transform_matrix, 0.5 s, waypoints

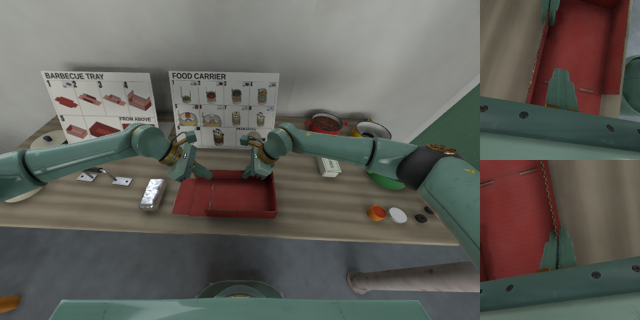R 500 -19 36, 1 50 -87, 100 -3 0, 1. L 463 106 87, 0 -64 -77, -100 1 0, 0. Base. Head 0 52. Camera 174 0 531, 62 0 -78, 0 -100 0
right matrix: 0.027 1.000 0.012 0.500 0.868 -0.030 0.497 -0.019 0.497 -0.003 -0.868 0.036; gripper: 0.001
left matrix: -0.005 -1.000 -0.004 0.463 -0.766 0.006 -0.643 0.106 0.643 -0.001 -0.766 0.087; gripper: 0.000
base: 0.000 0.000 0.000
head: 0.001 0.899

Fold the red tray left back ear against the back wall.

right matrix: 0.028 1.000 0.013 0.499 0.867 -0.030 0.497 -0.019 0.497 -0.003 -0.868 0.036; gripper: 0.000
left matrix: -0.004 -1.000 -0.007 0.521 -0.725 0.007 -0.689 0.152 0.689 0.002 -0.725 0.052
